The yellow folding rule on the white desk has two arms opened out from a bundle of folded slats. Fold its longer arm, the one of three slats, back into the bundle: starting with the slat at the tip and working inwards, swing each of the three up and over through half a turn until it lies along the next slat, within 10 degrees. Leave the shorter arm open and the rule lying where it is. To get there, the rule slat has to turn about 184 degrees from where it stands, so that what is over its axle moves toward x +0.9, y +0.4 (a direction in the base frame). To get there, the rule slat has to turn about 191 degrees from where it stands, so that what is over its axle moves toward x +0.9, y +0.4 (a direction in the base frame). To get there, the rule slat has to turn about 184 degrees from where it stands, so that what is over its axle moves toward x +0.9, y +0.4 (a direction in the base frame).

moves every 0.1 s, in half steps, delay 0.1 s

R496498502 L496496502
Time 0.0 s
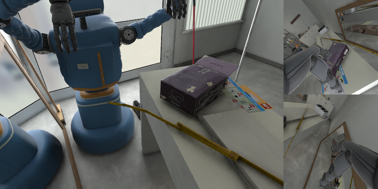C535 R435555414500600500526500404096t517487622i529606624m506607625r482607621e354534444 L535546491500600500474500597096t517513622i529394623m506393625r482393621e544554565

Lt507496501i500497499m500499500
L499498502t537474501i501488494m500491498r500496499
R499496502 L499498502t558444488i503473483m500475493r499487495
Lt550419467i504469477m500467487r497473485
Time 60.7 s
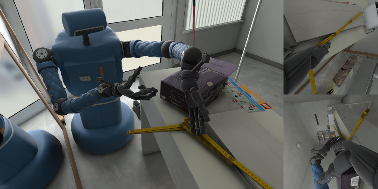C535 R502592410578439515545537419096t520488622i529606623m506607624r487540569e390649441 L531598361437530428441422519027t558397574i533360600m506347601r478355597e533584476

R497512498478516516500t498516501i499489501m500488500e488488483 L490480510498508496500
R495520494469526524500t499512500i499487500m500488500e481484478 L486476515498512493500
R493526490462532531500t500511500i499488500m500488500e479478474 L484476521496516492500
R491528486458534533500t500512500i499488500m500488500e479474472 L485478524497518490500
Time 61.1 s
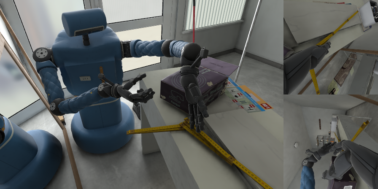C535 R502597408588454512527526407070t517505624i528591625m506593624r487540567e387647438 L529595363434532432439424524027t558397574i533360600m506347601r478355597e533583477

R489530484458534533500i499489500m500488500e480468470 L488480523497518490500
R489532482458534533500i500495500m500494500e485468474 L489482522496518492500
R487530480458534533500i500496500m500495500e490478483 L489484522496518492500
R486530479458534533500t500502500m500498500r500500499e494488491 L488486523497518490500
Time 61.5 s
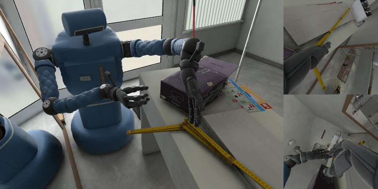C535 R501605404598481498497496400048t517515624i527580625m506581624r487540567e383640432 L526591368427535441438429534027t558397574i533360600m506347601r478355597e536582480

R486530479459534532500t501512498i499493499m500494499r500500497 L488486523497518490500
R486528479459534532500t500502500i500498500m500498500r500500499 L489486522496518492500
R484528481458532533500t500497500i500501500r500500501 L488488519496516492500
R482526481458534533500 L491490516498514493500
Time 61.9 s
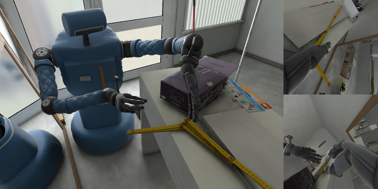C535 R498613398597501475477462410038t517521623i526575624m506577624r487540566e382638430 L524589373422538450439434545027t558397574i533360600m506347601r478355597e537582482

R480524480459534532500 L493490510499510494500
R484520485459534532500e508478493 L494494505
R484520485459534532500e511468488 L495496504498502499500
R482516487458534533500e514484498
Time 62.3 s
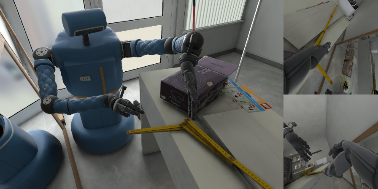C535 R494619393585512448471429436044t517516623i526578624m506577624r487540567e383636430 L523588374421541455440437549027t558397574i533360600m506347601r478355597e537582482

R484518488459534534500e514502508
R486518489460534533500e517504510
R487518490459534532500e520506513
R490516490458534533500e521516518
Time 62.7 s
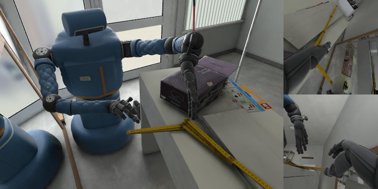C535 R490624389565511424480407469045t517516623i526578624m506577624r487540567e386634430 L523588375420541455440437549027t558397574i533360600m506347601r478355597e538582483

R493516490462532531500e521516518
R494514485469526524500e520514517
R496508482477518518500e518514516 Li500501500
R496504489487510510500e512510511
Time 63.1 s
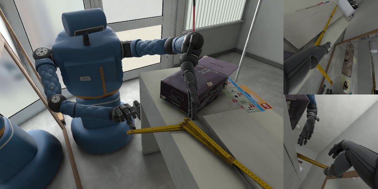C535 R488628385545500411497400499045t517516623i526578624m506577624r487540567e390637433 L523588374421541455440437549027t558397574i533360600m506347601r478355597e538582483

Li500497496
hold
hold
R499498484509498494500t500503500i500497500m500497500
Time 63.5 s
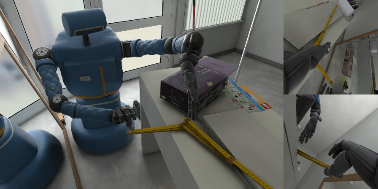C535 R488628384542498409500400502045t517516623i526578624m506577624r487540567e391638434 L523588375421541455440437549026t558397574i533361601m506347601r478355597e538582483

R502498471516498489500t500505500i500495500m500495500
R506498469510498493500m500495500
R506498475t500504500i500496500m500495500
R506496482t500504500i500496500m500495500
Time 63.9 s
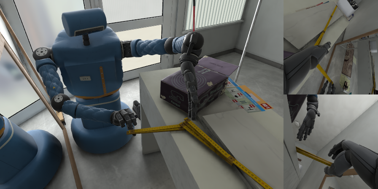C535 R489629378543503410495400495035t517520623i526573624m506572624r487540567e393637435 L523588375421541455440437549027t558397574i533361601m506347601r478355597e538582483

R503496490i500496500m500495500
R501496496t500504500i500496500m500495500
R501496498t500504500i500496500m500495500
Rt500504500i500496500m500495500
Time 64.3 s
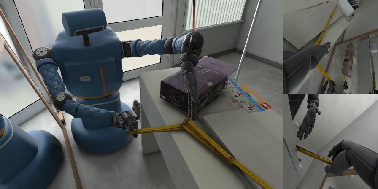C535 R490629375544503410495400495026t517525624i525568624m506566625r487540567e395636436 L523588375421541455440437549027t558397574i533361601m506347601r478355597e538582483

Rt500504500i500496500m500495500 Li500497496
Rt500504500i500496500m500495500
Rt500504500i500496500m500495500
Rt500504500i500496500m500495500
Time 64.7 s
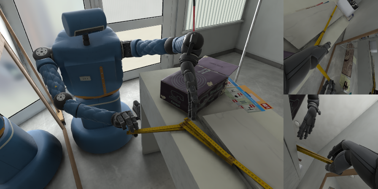C535 R491629375544503410495400495015t517529624i525563624m506560625r487540567e396636436 L523588375421541455440437549027t558397574i533360601m506347601r478355597e538582483

Rt500505500i500496500m500495500
Rt500505500i500495500m500495500
Rt499500500i500495500m500499500
R496496502t500499500i500495500
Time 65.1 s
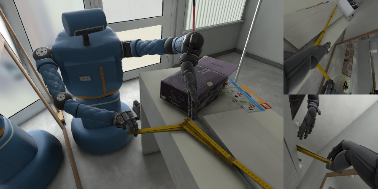C535 R491629375544503410495400495007t517533624i524558625m506555625r487540567e396636436 L523588375421541455440437549027t558397574i533360601m506347601r478355597e538582483

Ri500495500
Rt501509498i500498499m500496498
R496496502t502522492i499493496m500490495r500500498
Rt503532486i499487493m500485492r500500497
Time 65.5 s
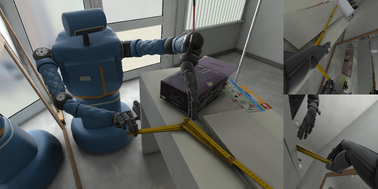C535 R491629375544503410495400495005t517533624i524555625m506555625r487540567e395636436 L523588375421541455440437549027t558397574i533360600m506347601r478355597e538582483

Rt504533485i499485493m500484491r500500497
R494488498496500505500m500483491r500500497
R489476492488498513500i499485493r500500497
R484464485480494520500r500500497
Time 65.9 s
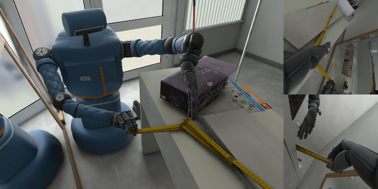C535 R490628375543502410499400497003t516535623i524555624m506554624r487540563e395636436 L523588375420541455440437549027t558397574i533360600m506347601r478355597e538582483

R485460484478494523500m500484491r500500497
R486458485478494523500
R486456485478492523500r500501497
R486452485476492525500e466472475
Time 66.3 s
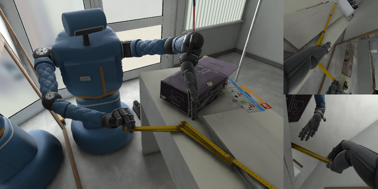C535 R487619371548495412516402514003t516535623i524555624m506554624r487540559e387630429 L523588375420541455440437549027t558397574i533360600m506347601r478355597e538582483

R491454488476494525500
R496454495479496524500r500501499
R500450500479496524500
R504450505478496523500 L498496503
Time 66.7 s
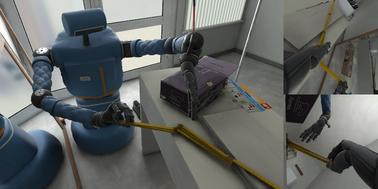C535 R487609369553490416533411532003t516535623i524555624m506554624r487542557e379622423 L523588374420541455440437549027t558397574i533360600m506347601r478355597e538582483

R507452510478498523500
R512452517478500526500
R517454520478502526500
R522454524479502524500e507452498
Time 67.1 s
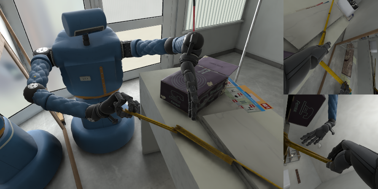C535 R490599371556486418549426546003t516535623i524555624m506554624r487542557e376612420 L523588375420541455440437549027t558397574i533360600m506347601r478355597e538582483

R526454529479500524500e512450501
R527456530479502524500e512454504
R529462532479502524500
R530468533478502526500
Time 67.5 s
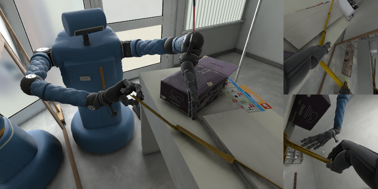C535 R496590377557483420562445556003t516535623i524555624m506554624r487542557e377601420 L523588375420541455440437549027t558397574i533360600m506347601r478355597e538582483

R531468536476502525500
R531472538478502523500
R530480537478502523500
R528490539476502522500
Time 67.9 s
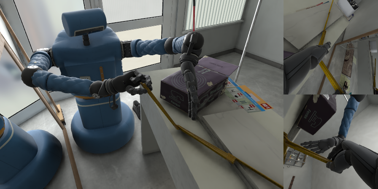C535 R504585384560480422572469563003t516535623i524555624m506554624r487542557e381592422 L523588375420541455440437549027t558397574i533360600m506347601r478355597e538582483

R526500539474500518500
R521508538475498514500e518510506
R513512532478498513500e511526498
R508512529480498510500e507526498 Li500501500
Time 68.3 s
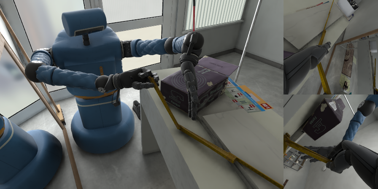C535 R510586392563474426574491566002t516535623i524555624m506554624r487542557e385587425 L523588375420541455440437549027t558397574i533360600m506347601r478355597e538582483

R505510524482498507500e507524498
R500510520488496503500e501530496 Li500497496
R490510513491494498500e493540492
R485508506491494496500e490544490
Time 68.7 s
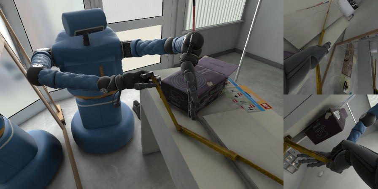C535 R511589396565468431573502568002t516535623i524555624m506554624r487542557e385591424 L523588375420541455440437549026t558397574i533362602m506347601r478355597e538582483

R482510507492492494500
R485508506494492495500
hold
Li500497496
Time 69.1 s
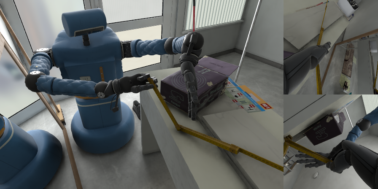C535 R509591397568462437569504572002t516535623i524555624m506554624r487542557e382598422 L523588375421541455440437549027t558397574i533361601m506347601r478355597e538582483

hold
hold
R498498503499500502500 L500502497
R499496504496498505500 L500506493503498500500
R501496506496496505500 L501512488504496501500
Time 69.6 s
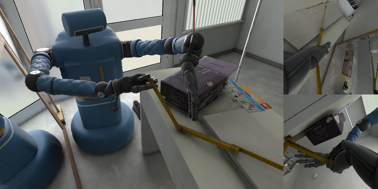C535 R509591397568462437569505572002t516535623i524555624m506554624r487542557e382598422 L524589374421541455440437549027t558397574i533360601m506347601r478355597e537582482

R499496504496496505500 L504514485504496501500
R502494501499498504500 L505518484506498499500
R503490500502500504500 L504516485506498499500
R503490500504500505500t506531485m500483490r500501499 L502516487504496501500
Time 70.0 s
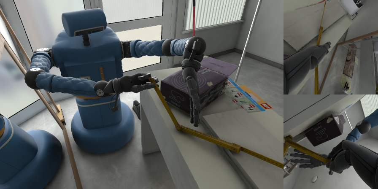C535 R510590396571464439567509574002t516535623i524555624m506554624r487542557e383595423 L525593370421542455439435545027t558397574i533360601m506347601r478355597e534583478

R501490498505500504500 L504514488503496500500
R500492500503500502500 L504512491
L502512494
R498494503 L501510498
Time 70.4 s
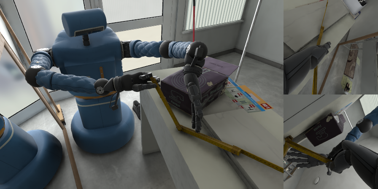C535 R511589396572468439567509574002t517535623i524555624m506554624r486543556e384592423 L527597367422543454438434542027t558397574i533360601m506347601r478355597e531584474

L499510502
L498508503
L498506503
L498504503
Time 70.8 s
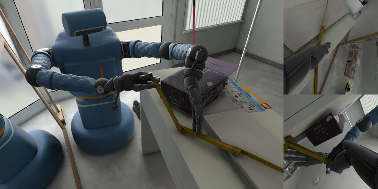C535 R511589395572468439567509574002t517535623i524555624m506554624r486543556e384592423 L527599366422543454438434543027t558397574i533360600m506347601r478356597e531585474

L498506503
L498504503502500501500
Rt504531486 L498504503
hold
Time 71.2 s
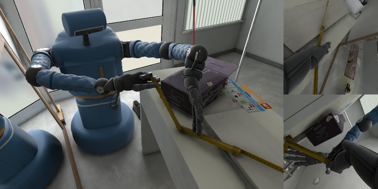C535 R511589395572468439567509574002t517535623i524555624m506554624r486543556e384592424 L527600366423544454438434542027t558397574i533360600m506347601r478356598e531585474

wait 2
Lr500499498
R495496506
hold
Lr500498498
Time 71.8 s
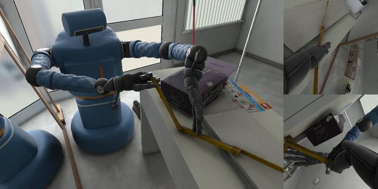C535 R511589396572468439567509574002t517535623i524555624m506554624r486543556e384592423 L527600366423544454437434542027t558397574i533360600m506347601r478357598e531585474

hold
R496496505
hold
R500492500503498502500
R505486496508498506500e513480510
R510480490510500510500e519472514 Lr500498498
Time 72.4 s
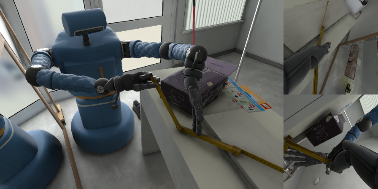C535 R511589395573469439566508574002t517535623i524555624m506554624r486543556e385591424 L527600366423544454437434542027t558397574i533360600m506347601r478356597e531585474

R514478485513500512500e528456523
R516478482515500514500e539446532
R517478480515500514500e546448539
R517480480513500512500e552462541
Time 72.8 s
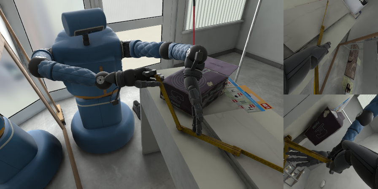C535 R515585392575481437565507575002t517535623i524555624m506554624r486543556e390582428 L527600366423544454438434543027t558397574i533360600m506347601r478356597e531585474

R516482482512500511500e553482539 Le494500495
R514486485511500508500
R510488490508500506500
R504492495 Lr500498497
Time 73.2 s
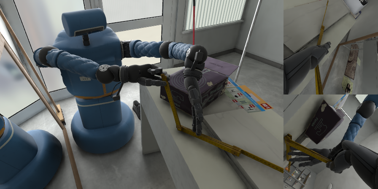C535 R519582387576493436565507576002t517535623i524555624m506554624r486543556e400575437 L527600366423544454438434543027t558397574i533360600m506347601r478356597e531584474

hold
R496498502 Li500501500
hold
Li500497495r500498498
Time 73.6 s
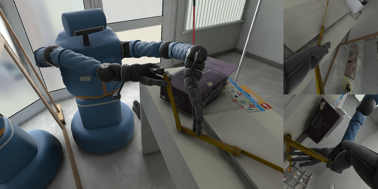C535 R520581386576495435565506576002t517535623i524555624m506554624r486543556e402575439 L527600366423544454438434542027t558397574i533361601m506347601r478356597e531584474

hold
hold
R494500501
hold
